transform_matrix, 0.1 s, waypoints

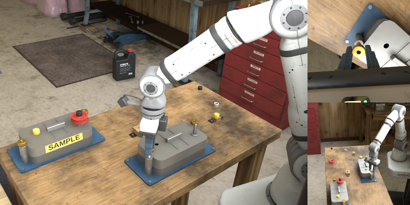R 325 355 109, 0 -1 -100, 82 -58 1, 27. Base. Camera -397 703 746, 77 -37 -51, -40 -91 6
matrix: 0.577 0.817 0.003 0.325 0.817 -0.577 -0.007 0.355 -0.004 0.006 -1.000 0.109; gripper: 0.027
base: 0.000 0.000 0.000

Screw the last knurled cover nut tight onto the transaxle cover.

matrix: 0.576 0.817 0.004 0.325 0.817 -0.576 -0.004 0.355 -0.001 0.005 -1.000 0.108; gripper: 0.022
base: 0.001 0.000 0.000
